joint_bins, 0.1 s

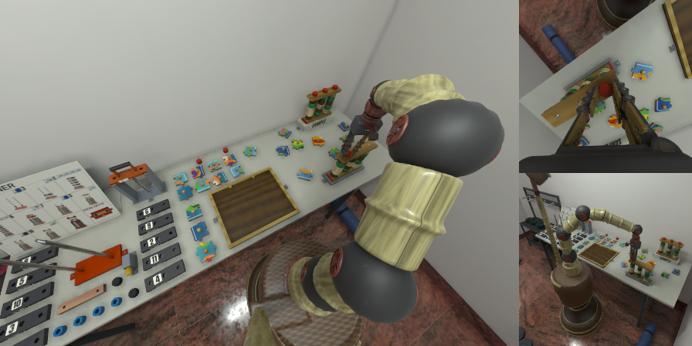R joints 34 0 39 78 0 63 -22, 499 -312 222, 0 0 -100, 21 98 0, 29. Torso joints 84. Base. Head -9 56. Camera 45 176 824, 55 -9 -83, -16 -99 0

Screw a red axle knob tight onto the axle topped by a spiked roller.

128 128 128 128 128 128 160 38 128 128 128 128 128 128
